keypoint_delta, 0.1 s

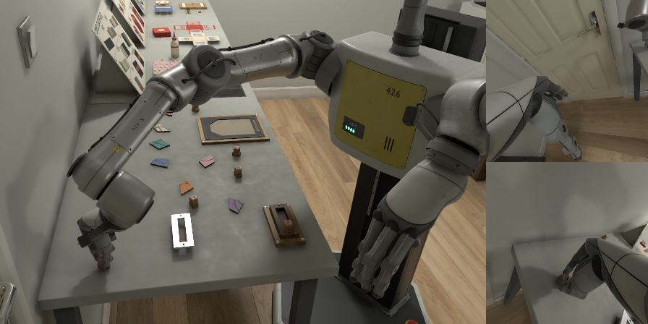R -267 675 665, 0 100 0, -72 0 70, 4, tips 16 35 134, 17 63 135, 7 48 79, -11 44 70. L 221 441 453, 0 100 0, 75 0 66, 104, tips 9 10 133, 25 -112 135, 6 -113 135, -11 -113 131. Base. Camera 705, 2 54 84, 100 -4 0

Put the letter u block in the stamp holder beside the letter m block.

R500500500497500503503500497t501513496i502490496m500500497r500500498 L500500500500500500500500500 B500500500
